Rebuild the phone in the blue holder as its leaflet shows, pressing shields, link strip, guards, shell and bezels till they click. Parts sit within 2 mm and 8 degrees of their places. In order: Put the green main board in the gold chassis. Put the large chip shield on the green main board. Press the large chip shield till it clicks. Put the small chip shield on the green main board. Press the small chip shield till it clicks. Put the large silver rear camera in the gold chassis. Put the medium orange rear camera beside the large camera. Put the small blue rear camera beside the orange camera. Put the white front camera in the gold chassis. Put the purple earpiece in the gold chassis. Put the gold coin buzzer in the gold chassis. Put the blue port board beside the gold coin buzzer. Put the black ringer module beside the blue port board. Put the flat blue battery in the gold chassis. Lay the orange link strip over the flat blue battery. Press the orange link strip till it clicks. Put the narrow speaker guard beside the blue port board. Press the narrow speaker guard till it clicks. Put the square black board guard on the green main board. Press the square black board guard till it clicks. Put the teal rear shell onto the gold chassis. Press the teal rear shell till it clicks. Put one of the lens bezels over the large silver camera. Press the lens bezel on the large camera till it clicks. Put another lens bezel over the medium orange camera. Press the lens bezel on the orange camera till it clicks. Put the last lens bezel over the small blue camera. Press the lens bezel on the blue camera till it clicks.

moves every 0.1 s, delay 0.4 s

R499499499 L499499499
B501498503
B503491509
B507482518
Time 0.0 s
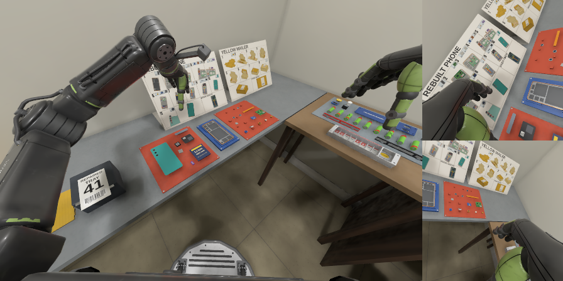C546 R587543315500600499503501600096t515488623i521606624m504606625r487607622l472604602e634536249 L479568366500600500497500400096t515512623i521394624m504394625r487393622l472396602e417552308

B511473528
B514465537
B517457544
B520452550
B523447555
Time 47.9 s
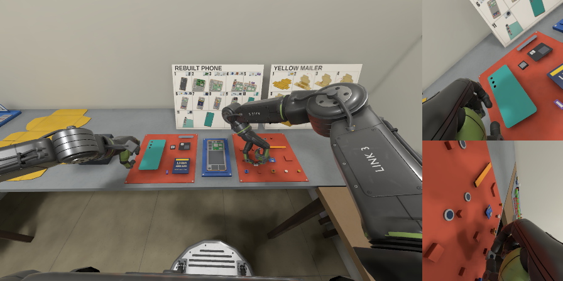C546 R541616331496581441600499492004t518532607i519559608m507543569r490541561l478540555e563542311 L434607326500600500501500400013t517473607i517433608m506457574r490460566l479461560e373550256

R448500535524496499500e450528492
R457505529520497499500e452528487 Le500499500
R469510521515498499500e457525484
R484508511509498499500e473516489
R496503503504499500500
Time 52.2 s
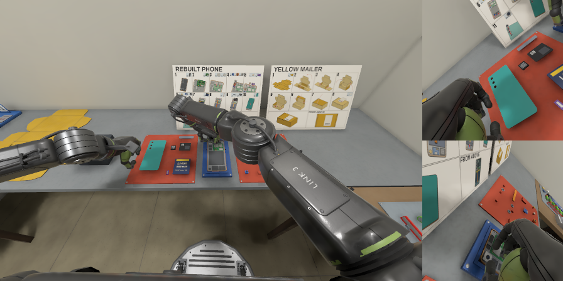C546 R504618359503600494600497502009t517530607i518564608m507543574r490541565l479540558e529559306 L435608326500600499501499400013t517473607i517433608m506457574r490460566l479461560e373550256

hold
R511496493t500499499i499501500
R522494486e540488516
R532493482i500501500e552487515
R538495476501501500500e557490511
R543496473e558484506 Le500501499
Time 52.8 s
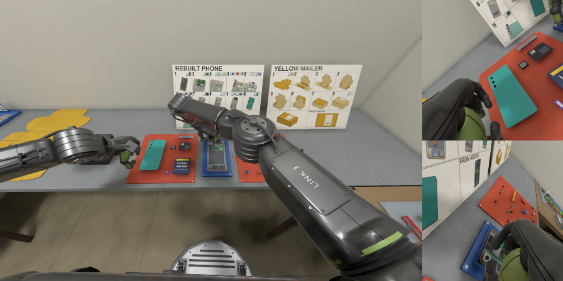C546 R505617358503600494600497502009t517529607i518564608m507543574r490540566l478539559e533558307 L435608326500600500501500400013t517473607i517433608m506457574r490460566l479461560e374550256

R548498470501500500500e555471500
R554499466501500500500e555465494 Le500497500
R558498464e553465489
R559496464500501500500e553471484
R558496464501501500500e555480480
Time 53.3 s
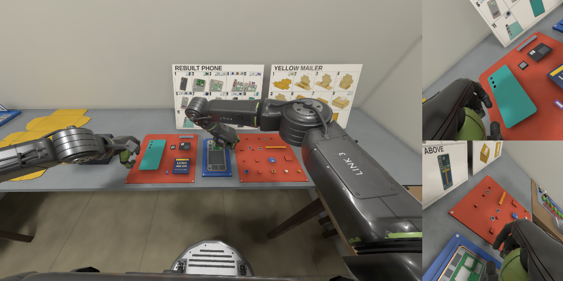C546 R525615346503600497600497502011t517529606i518565608m507543574r490540566l478539559e562548312 L435607326500600500501500400013t517473607i517433608m506457574r490460566l479461560e373551256

R556496465
R548496470
R537497477500500500500
R520498487
R507499495
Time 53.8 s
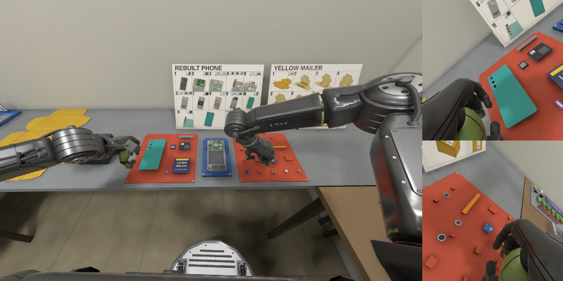C546 R555614328502600499600498501011t517529606i518565608m507543574r490540566l478539559e592535303 L435607326500600500501500400013t517473607i517433608m506457574r490460566l479461560e373549256

hold
hold
hold
hold
hold
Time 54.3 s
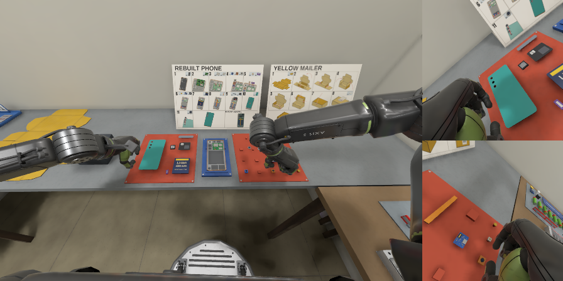C546 R565613322502600499600498501011t517529606i518565608m507543574r490540566l478539559e602534297 L434608327500600500501500400013t517473607i517433608m506457574r490460566l479461560e373549256

R501500500
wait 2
R501499499501500500500
hold
R501503499
R500511499
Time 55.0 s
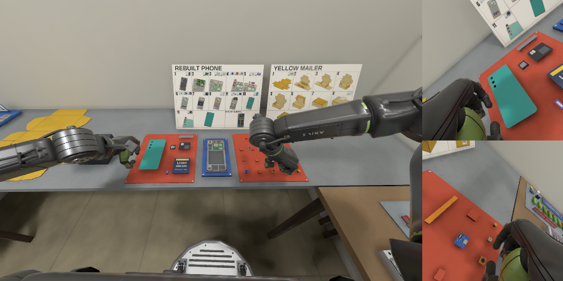C546 R565614322502600499600498501011t517529606i518565608m507543574r490540566l478539559e601535298 L434608326500600500501500400013t517473607i517433608m506457574r490460566l479461560e373549256

R500516499
R500514499501499500500
R501510499
R501506499
R501504499
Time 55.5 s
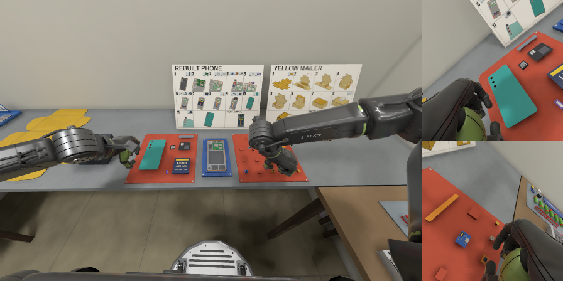C546 R565618322502600500600498501011t517529606i518565608m507543574r490540566l478539559e601537299 L434608327500600500501500400013t517473607i517433608m506457574r490460566l479461560e373549256

hold
hold
hold
R500499499t500504500i500495500
hold
